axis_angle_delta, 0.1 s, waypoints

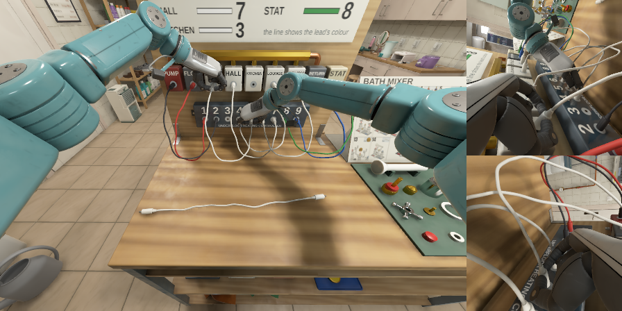R 733 -66 109, 62 -6 -78, 0 100 -7, 3, tips 18 34 106, 18 58 108, 6 45 62. L 737 66 232, 51 -9 -86, 3 100 -9, 0, tips 18 -36 105, 20 -56 106, 6 -45 62. Base. Head 0 41. Camera 197 0 412, 75 0 -66, 0 -100 0

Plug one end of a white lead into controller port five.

right position: 0.3 -0.1 0.0; rotation: -0.30 -0.94 0.15 0.8; gripper: 0.1; thumb: 0.2 1.8 -1.0; index: 0.4 -1.7 -1.1; middle: 0.0 0.0 0.0
left position: 0.4 0.1 0.1; rotation: 0.43 -0.46 0.77 0.7; gripper: 0.0; thumb: 0.2 -1.0 -0.5; index: 0.0 0.9 -0.5; middle: 0.1 0.0 0.0
base: 0.0 0.0 0.0
head: 0.6 -0.3
